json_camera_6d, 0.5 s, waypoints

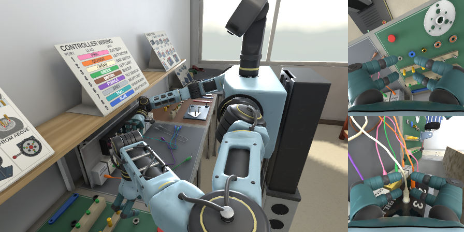R -217 109 967, -24 77 -59, -15 -63 -76, 14, tips 19 -15 108, 19 15 108, -19 16 108, -19 -16 108. L -104 273 566, 4 90 44, -64 36 -68, 26, tips 19 21 109, 19 -21 109, -19 -21 109, -19 21 109. Base. Camera 660, -4 -90 -44
{"right": {"position": [-0.217, 0.109, 0.967], "rotation": [0.957, 0.095, -0.273, -0.155, -0.630, -0.761], "gripper": 0.014, "thumb": [0.019, -0.015, 0.108], "index": [0.019, 0.015, 0.108], "middle": [-0.019, 0.016, 0.108], "ring": [-0.019, -0.016, 0.108]}, "left": {"position": [-0.104, 0.273, 0.566], "rotation": [0.770, 0.258, -0.584, -0.637, 0.361, -0.681], "gripper": 0.026, "thumb": [0.019, 0.021, 0.109], "index": [0.019, -0.021, 0.109], "middle": [-0.019, -0.021, 0.109], "ring": [-0.019, 0.021, 0.109]}, "base": [0.000, 0.000, 0.000]}

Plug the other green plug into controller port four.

{"right": {"position": [-0.090, 0.103, 0.942], "rotation": [0.840, -0.079, -0.537, -0.496, -0.514, -0.700], "gripper": 0.025, "thumb": [0.019, -0.021, 0.109], "index": [0.019, 0.021, 0.109], "middle": [-0.019, 0.021, 0.110], "ring": [-0.019, -0.022, 0.109]}, "left": {"position": [-0.103, 0.272, 0.566], "rotation": [0.770, 0.258, -0.584, -0.638, 0.360, -0.681], "gripper": 0.027, "thumb": [0.019, 0.021, 0.109], "index": [0.019, -0.021, 0.109], "middle": [-0.019, -0.020, 0.109], "ring": [-0.019, 0.021, 0.109]}, "base": [0.000, 0.000, 0.000]}
